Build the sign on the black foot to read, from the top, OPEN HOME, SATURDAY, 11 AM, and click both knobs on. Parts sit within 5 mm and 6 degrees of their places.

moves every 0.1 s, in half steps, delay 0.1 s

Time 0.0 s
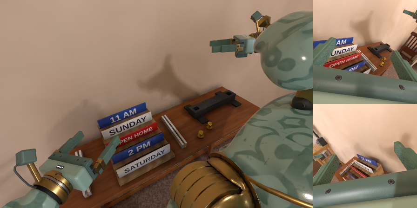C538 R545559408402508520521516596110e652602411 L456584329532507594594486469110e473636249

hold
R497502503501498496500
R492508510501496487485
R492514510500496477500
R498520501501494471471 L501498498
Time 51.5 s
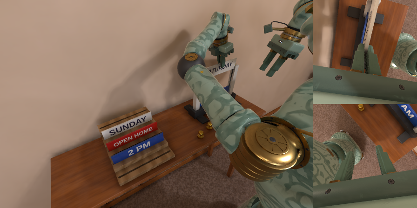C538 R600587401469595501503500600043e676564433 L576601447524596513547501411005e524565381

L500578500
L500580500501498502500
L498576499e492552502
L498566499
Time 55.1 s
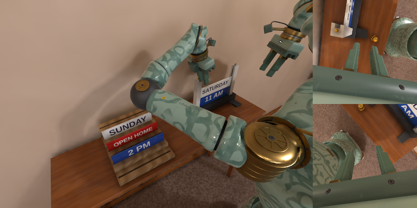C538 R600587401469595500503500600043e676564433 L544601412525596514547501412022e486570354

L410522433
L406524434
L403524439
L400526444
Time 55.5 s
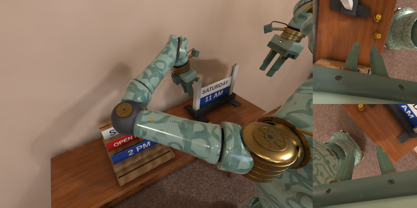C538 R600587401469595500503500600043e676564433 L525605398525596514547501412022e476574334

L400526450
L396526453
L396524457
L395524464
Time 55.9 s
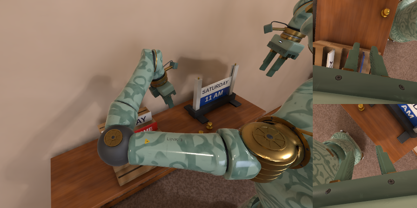C538 R600587401469595500503500600043e676564433 L503611388525596513547500411022e472577315

L394528468
L393532472
L396538476
L410550482
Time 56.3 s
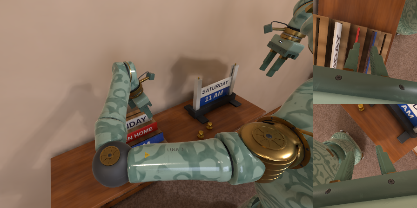C538 R600587401469595501503500600043e676564433 L481617382525596513546500411022e471579304

L427560488
L457560495
L483550498
L498526501
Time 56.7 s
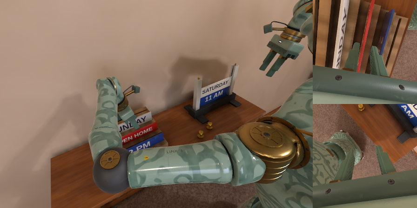C538 R600587401469595501503500600043e676564433 L469629380526596512546499411022e472582303

hold
hold
L502502499
L502516499500498500500
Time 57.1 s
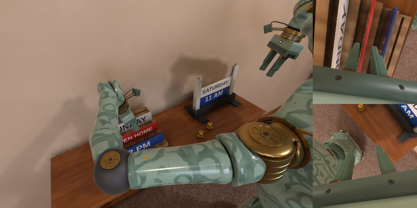C538 R600587401469595501503500600043e676564433 L469631380525596513546500411022e472583302

L502534499
L500540500
L500538500
L500524500
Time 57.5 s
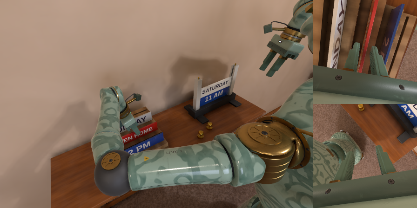C538 R600587401469595501503500600043e676564433 L469638381525596513547499412022e472584302

L502510499
L502502499
hold
hold
L499500498502500499478
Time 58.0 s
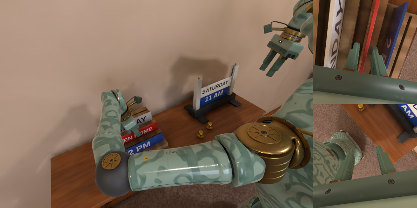C538 R600587401469595501503500600043e676564433 L469640381525596513547499412022e472585302

hold
L500498500500500500500
hold
hold
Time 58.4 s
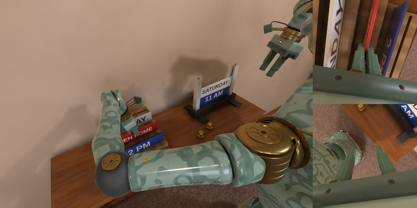C538 R600587401469595501503500600043e676564433 L469640381526596513547499412005e472585302

hold
L502474499
L510446499
L536428503
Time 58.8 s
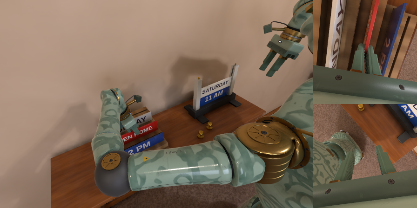C538 R600587401469595500503500600043e676564433 L469637381525596513547499412005e472585302

L566424507
L587430514
L596440518e499482519
L599448523e499484533
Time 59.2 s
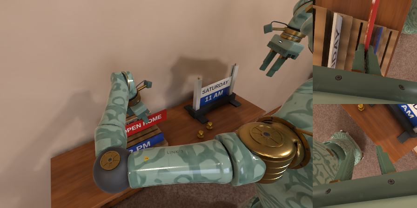C538 R600587401469595500503500600043e676564433 L483623383524596513547500412005e472582303

L604448526e499484544
L604452532e500486556
L602454535e503486565
L600458540e507484575
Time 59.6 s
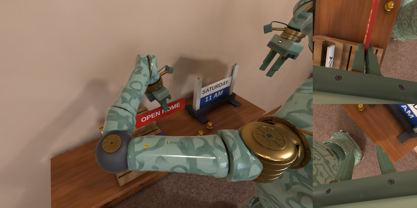C538 R600587401469595501503500600043e676564433 L504612388524596513547500412005e471578311

L599456544
L596456549
L594456552
L591456554
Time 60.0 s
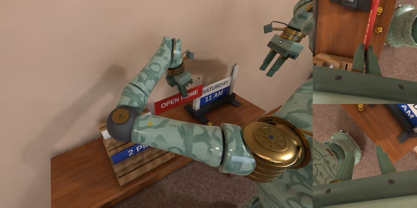C538 R600587401469595501503500600043e676564433 L524604398524596513547500412005e474574329

L590456559
L587458562
L583458565
L580458568
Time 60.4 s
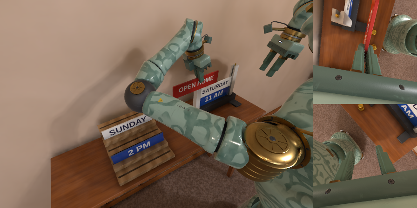C538 R600587401469595501503500600043e676564433 L543595411525596513547500412005e484568349

L577458573
L576460577
L573464580
L572470582
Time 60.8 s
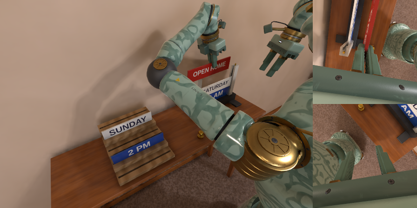C538 R600587401469595501503500600043e676564433 L560586426525596513547500412005e499560365

L568478585
L564500584
L551524575
L529540548
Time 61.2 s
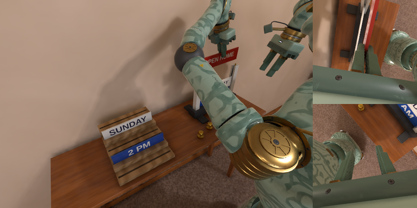C538 R600587401469595501503500600043e676564433 L574584443524596513547500412005e521555377

L510544520
L497530503
hold
hold
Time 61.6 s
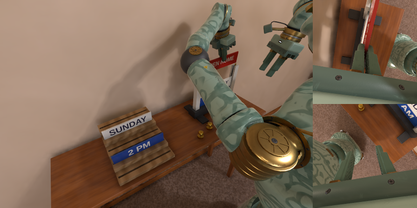C538 R600587401469595501503500600043e676564433 L576592447525596514548500412005e526559381

hold
L500504500
L500508500
L499512498
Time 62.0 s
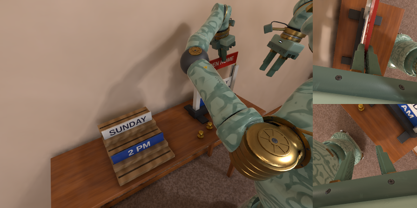C538 R600587401469595501503500600043e676564433 L577592448525596514547500412005e526559381

L499516498
L499518498
L499518498
L500526500
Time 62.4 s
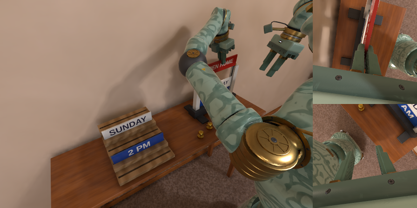C538 R600587401469595500503500600043e676564433 L577596447525596514547500412005e525562381

L498538501
L498554501
L499562498
L499554498
